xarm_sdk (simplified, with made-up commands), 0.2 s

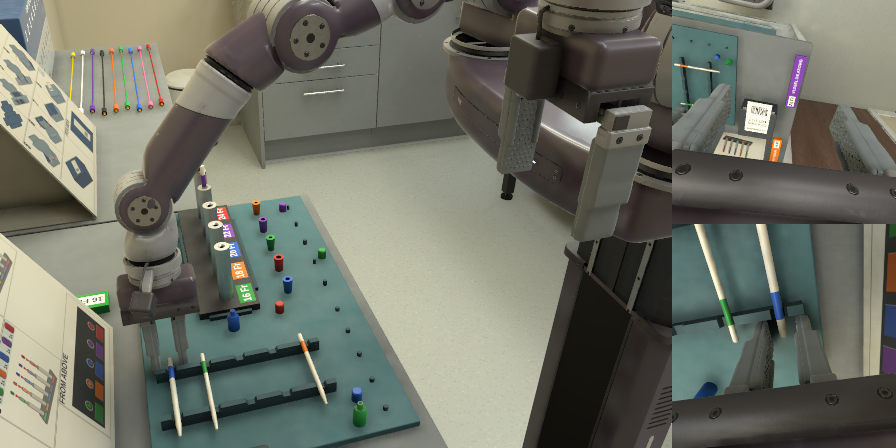R 569 -35 27, 0 17 -99, 100 0 0, 24. L 269 276 406, 0 1 -100, 0 100 1, 94. Base. Camera 556 636 644, -26 -80 -54, -95 30 1
right.set_servo_cartesian([569.4, -34.6, 26.6, -179.7, -9.7, 89.8])
right.set_gripper_position(217)
left.set_servo_cartesian([269.0, 275.8, 406.2, 179.6, 0.0, 180.0])
left.set_gripper_position(850)
base.move(0.0, 0.0, 0.0)

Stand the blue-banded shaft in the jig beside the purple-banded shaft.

right.set_servo_cartesian([570.4, -34.1, 26.5, -179.7, -10.2, 89.8])
right.set_gripper_position(0)
left.set_servo_cartesian([269.1, 275.6, 406.2, 179.6, 0.0, 180.0])
base.move(-0.1, 0.0, 0.0)
